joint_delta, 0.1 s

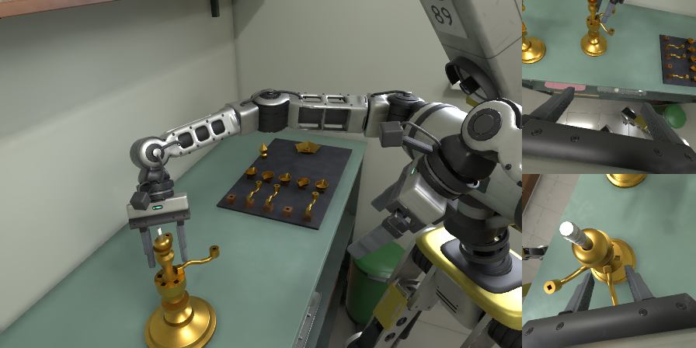R joints 94 28 -99 49 -59 77 -66, 607 -173 167, 4 42 -91, 99 -12 -1, 51. L joints 115 46 -76 137 -80 73 -132, 313 47 326, 37 -44 -82, -76 -65 0, 110. Torso joints 416. Base. Camera 593 381 665, -27 -81 -52, -94 34 -3

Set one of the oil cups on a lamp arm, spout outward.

R514509503506501515504500 B500500500
